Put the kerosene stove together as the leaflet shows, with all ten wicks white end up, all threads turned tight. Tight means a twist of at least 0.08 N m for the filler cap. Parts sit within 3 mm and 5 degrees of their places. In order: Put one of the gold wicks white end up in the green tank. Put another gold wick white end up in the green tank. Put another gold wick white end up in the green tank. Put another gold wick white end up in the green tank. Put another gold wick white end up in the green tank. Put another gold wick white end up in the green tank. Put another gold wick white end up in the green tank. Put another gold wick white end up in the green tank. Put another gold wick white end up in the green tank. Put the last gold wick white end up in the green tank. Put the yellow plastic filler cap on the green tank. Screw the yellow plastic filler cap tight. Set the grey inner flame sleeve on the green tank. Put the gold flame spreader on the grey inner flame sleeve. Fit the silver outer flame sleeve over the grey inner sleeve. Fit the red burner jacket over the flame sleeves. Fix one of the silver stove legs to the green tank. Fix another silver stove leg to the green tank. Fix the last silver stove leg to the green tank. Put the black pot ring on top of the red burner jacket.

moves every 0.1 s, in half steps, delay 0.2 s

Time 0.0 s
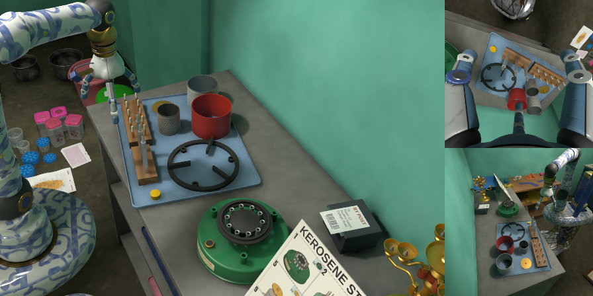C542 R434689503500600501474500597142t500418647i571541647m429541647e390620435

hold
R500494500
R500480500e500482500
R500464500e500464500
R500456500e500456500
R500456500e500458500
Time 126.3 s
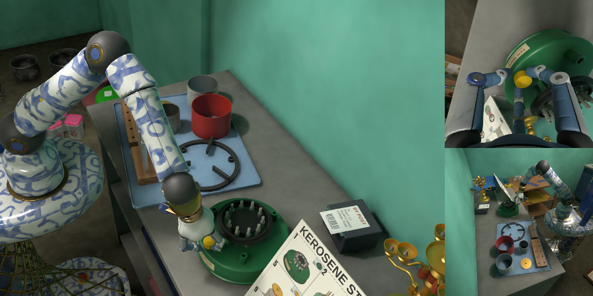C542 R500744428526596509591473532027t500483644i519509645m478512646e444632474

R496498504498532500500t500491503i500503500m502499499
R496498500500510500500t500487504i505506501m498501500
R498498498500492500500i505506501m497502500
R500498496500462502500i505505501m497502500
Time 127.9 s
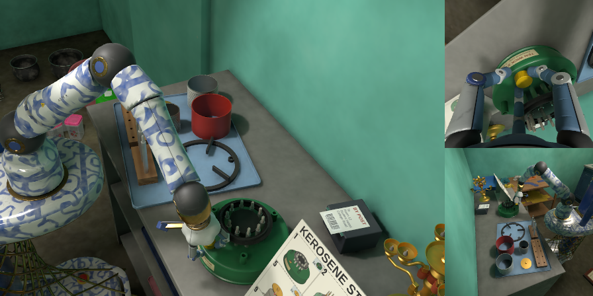C542 R501744426514596523551473581032t500478646i521512646m477513647e448637462

R496498502498526500500t500505498
R494498503498554500500
R491498507498582500500e484480544
R491498509498600500500t500497501i493499498m509497497e483482558
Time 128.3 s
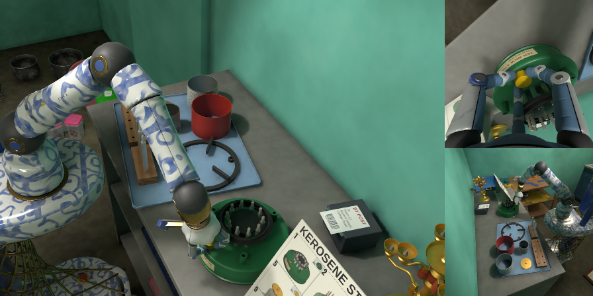C542 R501744427517596521562473574024t500486643i520509645m478511646e447635465

R493498511500602500500e486488562
R495498511500592500500i494499498m508497497e490494561
R497498508500562500500t500496501i496501499m506498498e494498545
R496498504498532500500t500492502i501503500m501500499e498500526
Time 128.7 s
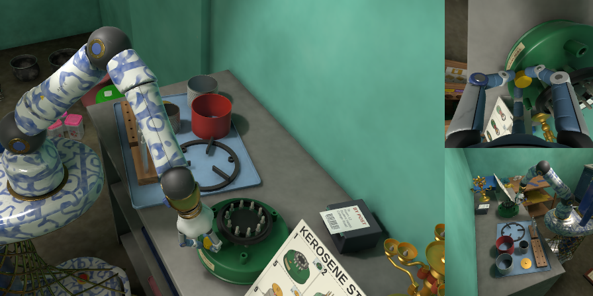C542 R500744429526596505595473517026t500483644i520509645m478512646e444633477

Rt500489502i505505501m498502500
R500498500500494500500t500491502i505505501m497502500
R502500496500464500500i504504501
R501500490500434500500i502502501
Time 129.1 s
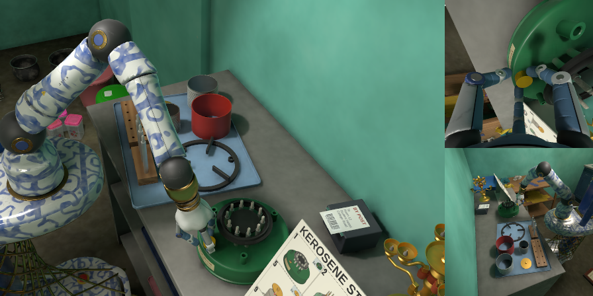C542 R499744429526596498596474497037t500474646i523512646m476514646e444632480

R503500488502412500500e509506443
R505500488502402500500e515516444
R507500489500408500500i499500500e516520452
R507498491500422500500t500502500i497498500m502499500
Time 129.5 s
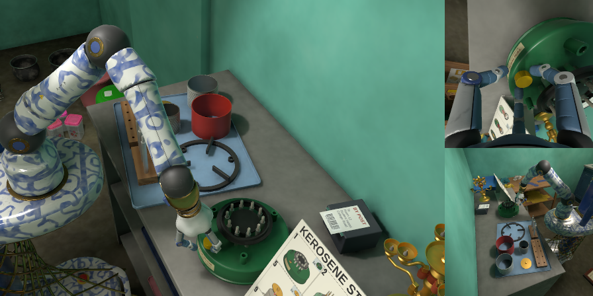C542 R500744428523596512585474546043t500471646i526515647m475515646e446634469

R504498496500450500500t500505500i495497500m504498500
R502500498500480500500
R498500502500516500500t500504500i496498500m504498500
R494500505500550500500t500501499i497498498m503498499
